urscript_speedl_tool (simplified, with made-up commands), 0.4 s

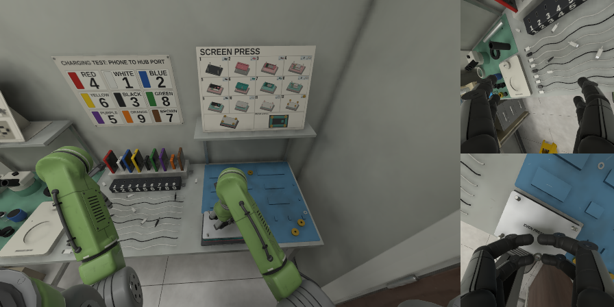R -13 613 309, -7 99 13, 85 -1 53, 4, tips 18 -12 129, 18 8 128, -18 13 131, -18 -13 130. L -489 502 320, -46 86 21, 81 50 -29, 126, tips 18 74 147, 18 -74 146, -18 -74 146, -18 74 147. Base. Camera 725, 0 67 74, 100 0 0

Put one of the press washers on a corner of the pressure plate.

right: speedl(in_tool([0.044, -0.181, 0.051, 0.08, -0.03, -0.61]), a=5)
right: rq_move(248)
right: set_thumb([0.000, 0.000, 0.000])
right: set_index([0.000, 0.000, 0.000])
right: set_middle([0.000, 0.000, 0.000])
right: set_ring([0.000, 0.000, 0.000])
left: speedl(in_tool([0.000, 0.000, 0.001, 0.00, 0.00, 0.00]), a=5)
left: rq_move(0)
left: set_thumb([0.000, 0.000, 0.000])
left: set_index([0.000, 0.000, 0.000])
left: set_middle([0.000, 0.000, 0.000])
left: set_ring([0.000, 0.000, 0.000])
set_base([0.000, 0.000, 0.000])
